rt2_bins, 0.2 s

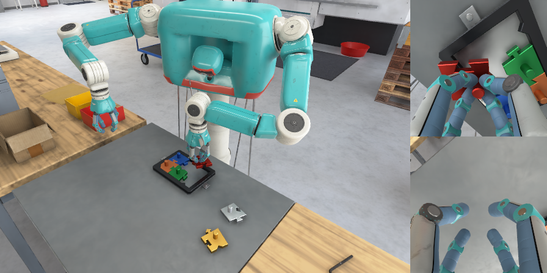R 374 -289 148, 0 -1 -100, 10 99 -1, 35, tips 0 -24 123, 24 0 123, 0 24 123, -24 0 123. L 315 57 76, 0 -1 -100, 99 -11 0, 8, tips 0 10 123, 11 0 123, 0 -11 122, -10 0 123. Base. Camera 976 395 680, -75 -35 -57, -43 90 0

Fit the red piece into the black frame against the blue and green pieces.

0 128 128 128 128 128 128 184 128 128 128 128 128 128 128 128 128 128 128 128 128 107 120 129 128 168 255 128 128 128 129 127 129 128 128 128 127 127 129 128 128 128
